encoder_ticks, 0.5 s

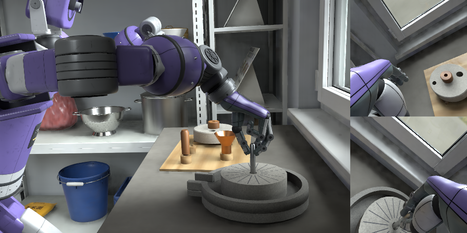R joints 130 55 -100 106 -122 68 -115, 594 -233 127, 2 -4 -100, 99 -12 3, 3, tips 16 36 124, 24 53 125, 7 55 125, -10 43 55. L joints 75 78 -14 113 76 -87 26, 482 380 236, 0 -1 -100, -100 0 0, 96, tips 15 10 123, 21 -103 125, 4 -105 125, -12 -105 122. Torso joints 353. Base. Camera 387 -1031 373, 4 98 -20, 100 -6 -5
3530,2675,905,3259,661,2822,744,3,16,36,124,24,53,125,7,55,125,-10,43,55,2897,2935,1888,3334,2918,1056,2343,96,15,10,123,21,-103,125,4,-105,125,-12,-105,122,353,0,0,2048

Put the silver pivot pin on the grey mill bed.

3548,2675,918,3260,685,2842,729,13,16,30,124,24,59,125,7,61,125,-10,43,55,2905,2767,1827,3141,2876,1145,2252,92,15,7,124,21,-101,125,4,-100,125,-12,-101,122,353,0,0,2048
